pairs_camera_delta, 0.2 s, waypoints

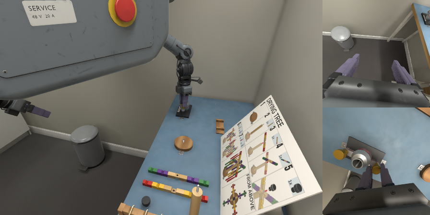R 130 -25 975, 2 85 53, 32 50 -80, 25. L -553 22 760, 39 37 84, 87 14 -47, 94. Camera 587, -3 -85 -53

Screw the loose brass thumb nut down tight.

R: position x=-1 y=+0 z=+0 rotation rx=+0.3 ry=+23.0 rz=+14.8 grip=-6 | L: position x=+0 y=+0 z=+0
